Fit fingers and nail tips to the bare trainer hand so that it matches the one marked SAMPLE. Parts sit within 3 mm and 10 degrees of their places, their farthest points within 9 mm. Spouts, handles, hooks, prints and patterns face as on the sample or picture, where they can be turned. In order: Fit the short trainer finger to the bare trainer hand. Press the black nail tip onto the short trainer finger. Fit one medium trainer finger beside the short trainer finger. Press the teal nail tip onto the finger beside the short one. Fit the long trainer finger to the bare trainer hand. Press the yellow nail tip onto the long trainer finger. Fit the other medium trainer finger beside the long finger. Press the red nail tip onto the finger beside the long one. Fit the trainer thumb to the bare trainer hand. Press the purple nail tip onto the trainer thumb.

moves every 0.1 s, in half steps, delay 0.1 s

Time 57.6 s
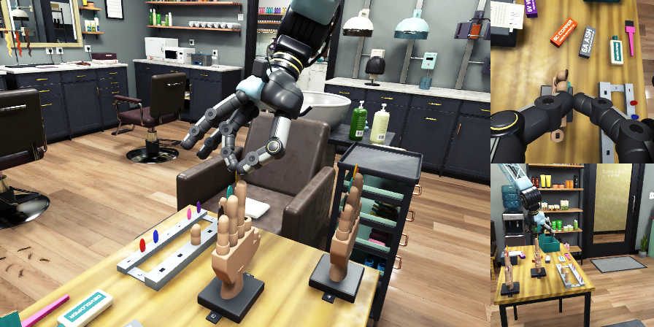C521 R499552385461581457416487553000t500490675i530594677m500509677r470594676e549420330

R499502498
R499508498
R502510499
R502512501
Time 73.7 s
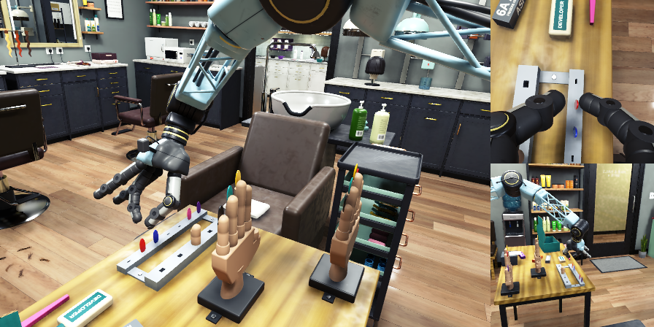C521 R447598411472582450413501549015t500480676i530623658m500518678r470622659e518482360

R498546501
R501532502
R501514502
R500504500
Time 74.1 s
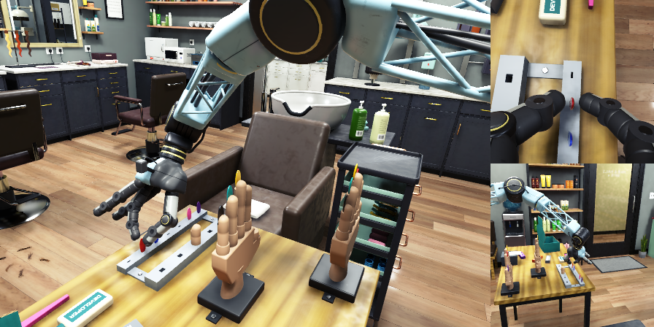C521 R446609411471582450413500550015t500480676i530623659m500518678r470622659e517490363

hold
hold
Rt500502500i500502498m500499500r500503497
Rt500505500m500495500
R500500500
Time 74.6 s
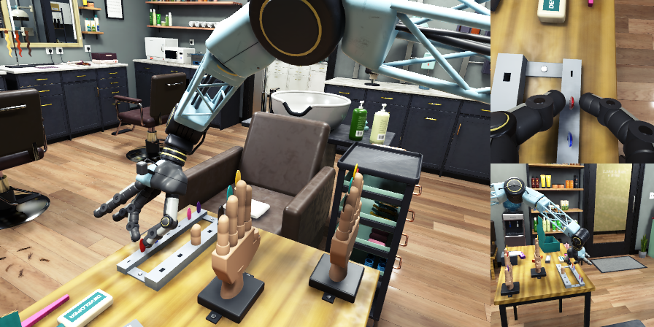C521 R446609411471582450413500550014t500481676i530622659m500518678r470622660e517490363

R500502500t500505500m500495500r500503497
Rt500505500m500495500
Rt500505500m500495500
Rt500505500m500495500
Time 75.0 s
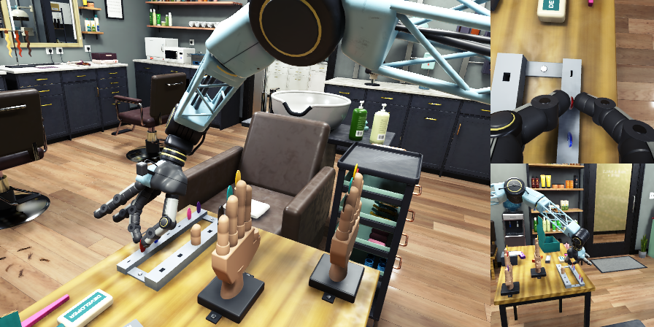C521 R446610411471582450413500550002t500486676i530622659m500512678r470621660e517490363

Rt500503499m500495498
Rt500510495i500499500m500483492r500501499
Rt500518491i500496503m500472484r500497502
R502496499t500520489i500493506m500469482r500493505
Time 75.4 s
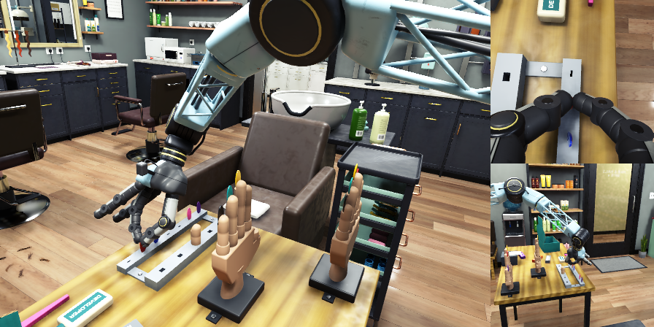C521 R446610411471582450413500550000t500489676i530620661m500510678r470620661e517490363

R502484499t500520490i500494505m500469482r500493505e497492490
R504468499i500495503r500496503
R513450496i500495503r500499501
R527436492
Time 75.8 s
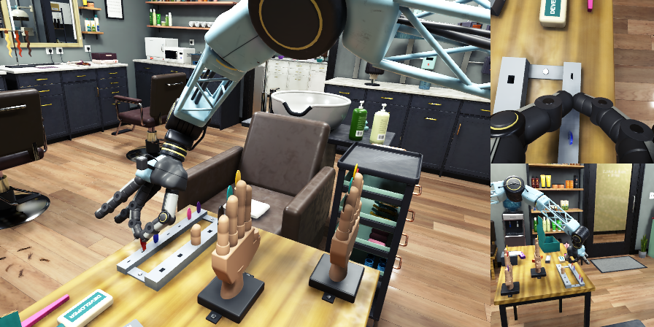C521 R447605411471582450413500550000t500490675i530609669m500509677r470607671e517488361

R544424485501500502500e511420467
R556418479502502501500
R564416477503502503500
R568418477503502503500
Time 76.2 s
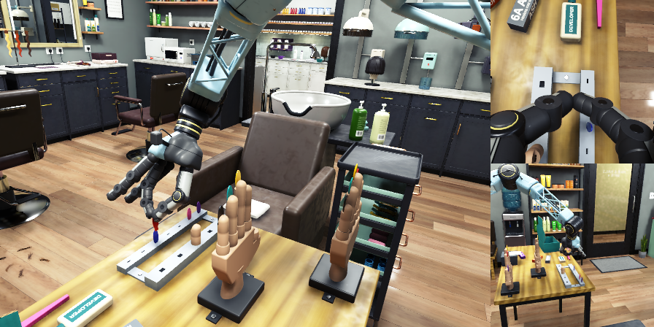C521 R457589408469582452414497551000t500490675i530603674m500509677r470609670e520471355

R570422477501500504500e535408464
R572422474501500504500e539412463
R574424476504502505500e544412464
R576426475504502505500e548416465
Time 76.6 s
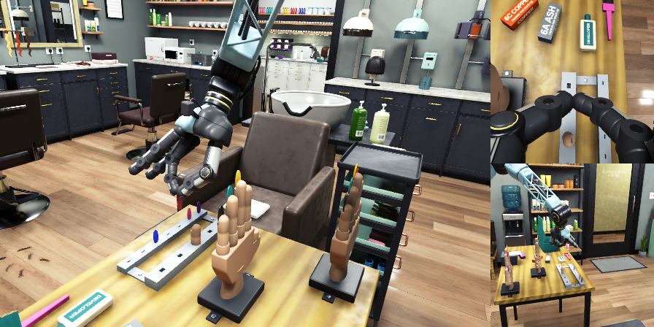C521 R472572403464582455415492553000t500490675i530603674m500509677r470609670e528449347

R580430474503500503500e552420466
R579432472501500502500e555424467
R578438475501500502500e554432471
R572448476e551442474
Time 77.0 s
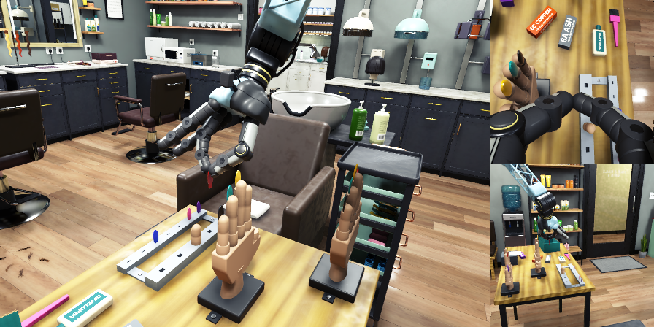C521 R488557397460581457417488554000t500490675i530603674m500509677r470609670e539431339

R562472477e539460482
R549494481e524476491
R532512488499500498500e508494498
R515518495
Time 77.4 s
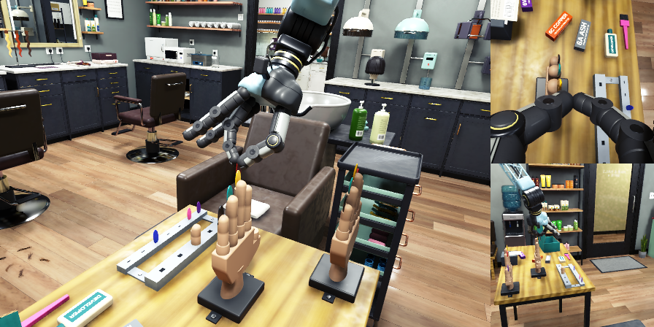C521 R501552392460581457417487554000t500490675i530603674m500509677r470609670e548422335

R506514498
hold
hold
hold
hold
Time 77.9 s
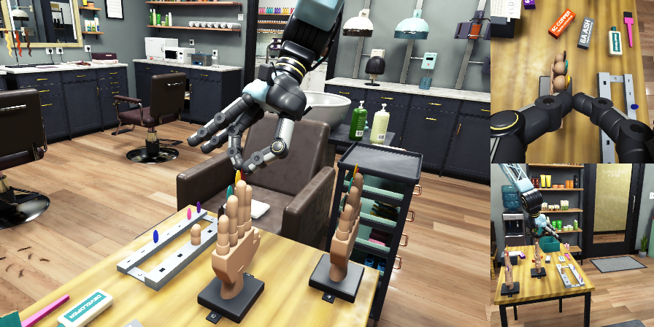C521 R502554392460581457417488554000t500490675i530603674m500509677r470609670e548422336

R501504498
R503508497
R503510497
R504508499
R502508499
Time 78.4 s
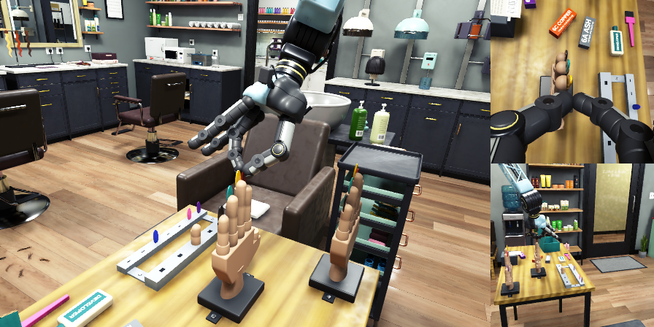C521 R502556391460581457417488554000t500490675i530603674m500509677r470609670e547423336

R502510499
R499512498
R499512498
R501512498
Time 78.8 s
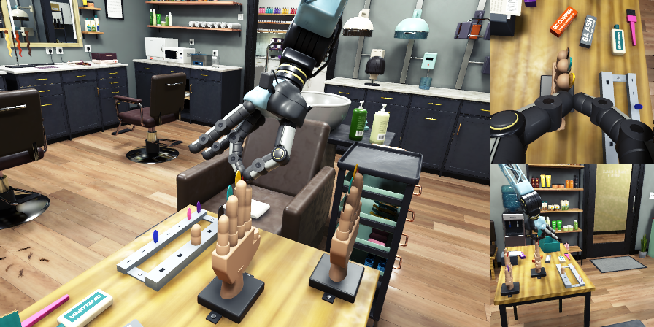C521 R503558391460581457417488554000t500490675i530603674m500509677r470609670e547423337

R500514500
R500516500
R499514498
R500500500
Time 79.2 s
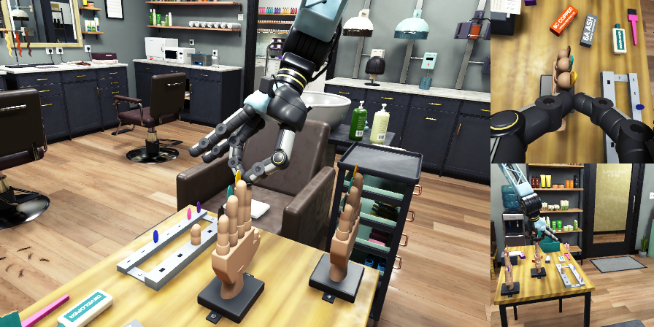C521 R503559391460581457417488554000t500490675i530603674m500509677r470609670e546424338

R498500501
hold
hold
hold
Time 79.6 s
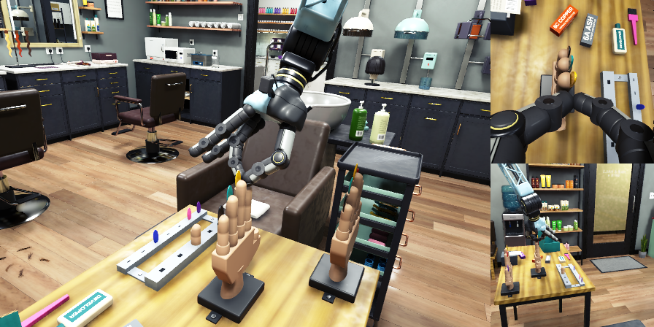C521 R503559391460581457417488554000t500490675i530603674m500509677r470609670e546424338

hold
R499500498t500511495i500503498m500482492
R499498498t500501500i500501500m500498500
Rt500499500m500501500
R500496500
R498480501t500499499m500500499
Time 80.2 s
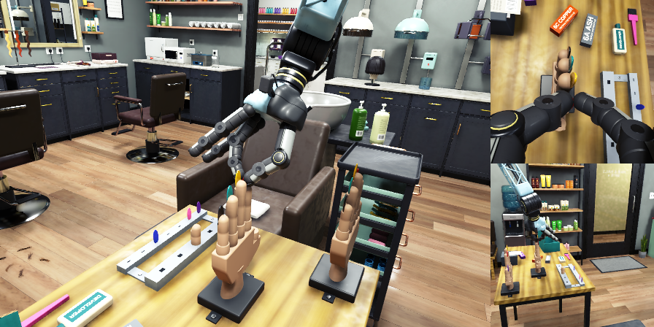C521 R503559391460581457417488554000t500488676i530603674m500511678r470609670e546424337

R493462506i500499501m500500499
R476464526t500495500i500504498m500504500r500503498
R454482549499498498500t500491500i500512492m500508500r500508494e475528520
R436516565497498497500t500488501i500513491m500511501r500511492e451558538
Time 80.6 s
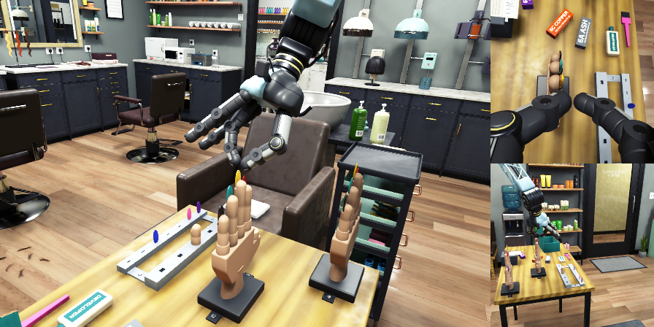C521 R499553395460581457417488554004t500486675i530604673m500513678r470610669e548422337

R433544568496498495500t500487501i500509494m500512501r500510492e443578553
R440566564496498495500t500489501i500510492m500510501r500509492e443586561
R446576558496498495500i500509492m500507500r500507494e449590559
R454588547496498495500i500507494e454592555
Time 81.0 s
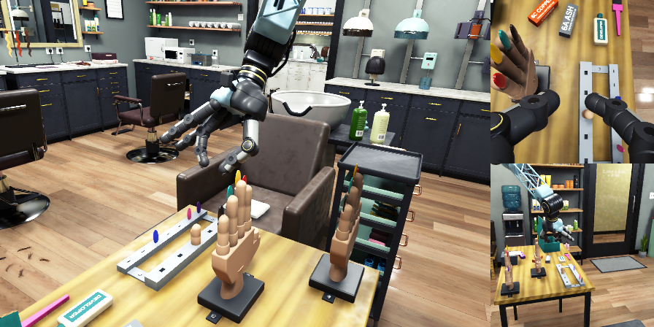C521 R486563408466582454415493552030t500473676i530618663m500526679r470621660e537437347

R460596541497500497500i500505496e460594554
R469600534497500497500e464592548
R476604526497498497500e471590544
R484604517499500496500e477580536
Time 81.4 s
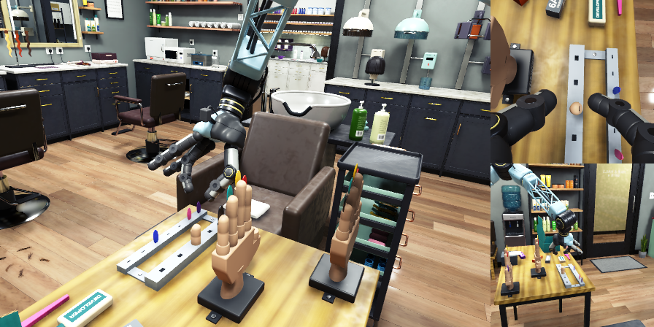C521 R478583417470582451414499550035t500470676i530624658m500528678r470625657e528458358

R490598509499500498500e481572529
R497582505e485558521
R501568502e489544514
R500548500
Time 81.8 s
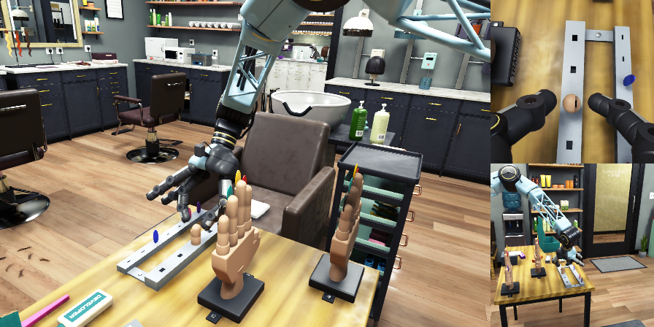C521 R476602419472582449413501550035t500470676i530625657m500528678r470625657e523474365

R502534499
R500516500
hold
hold
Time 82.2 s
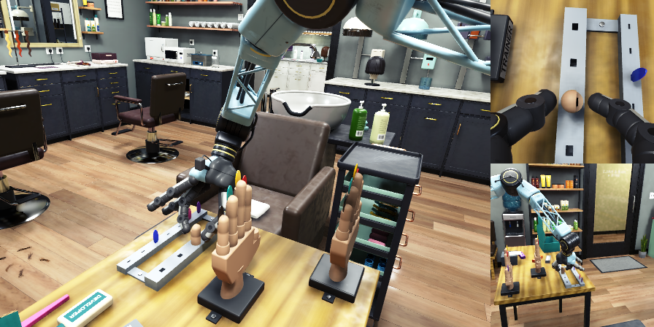C521 R476608419471582450413500550035t500470676i530625657m500528678r470625657e523479367

hold
Rt500503500m500498500
R502500499t500506500m500495500
Rm500495500
Rt500506500m500495500
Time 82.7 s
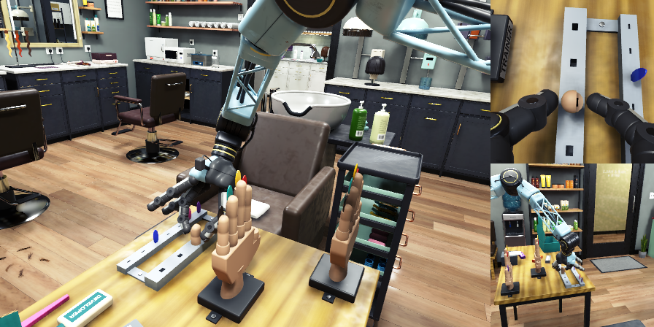C521 R476608418471582450413500550029t500473676i530625657m500525678r470625657e523478367

Rt500506500m500495500
Rt500506500m500495500
Rt500502499m500498499
R501500502t500508497i500497502m500486495r500498502
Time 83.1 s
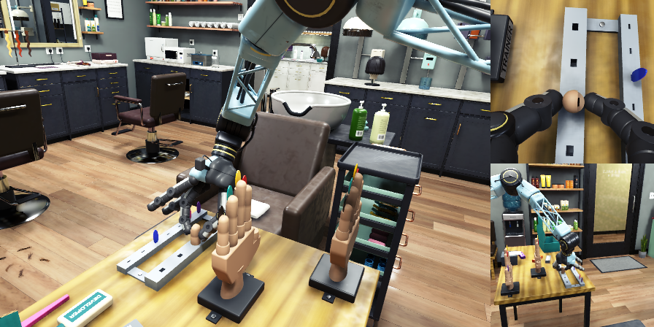C521 R476608418471582450413500550021t500478677i530625657m500522679r470625657e523478367

Rt500516493i500494505m500474489r500494505
Rt500521490i500493506m500467484r500491508
R500498500i500492506r500492507
R500486500t500521491i500492506m500467485r500492506
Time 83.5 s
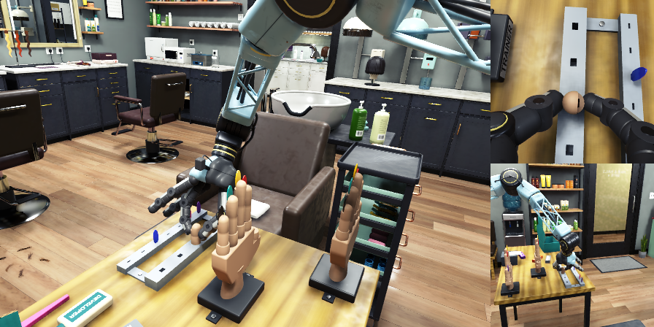C521 R476608419471582450413500550017t500480675i530619662m500520678r470618663e523479367

R502472499i500492506m500467484r500492506
R509454495i500492505r500494504
R517442489i500492505e508452477
R531432478i500492505e509440468
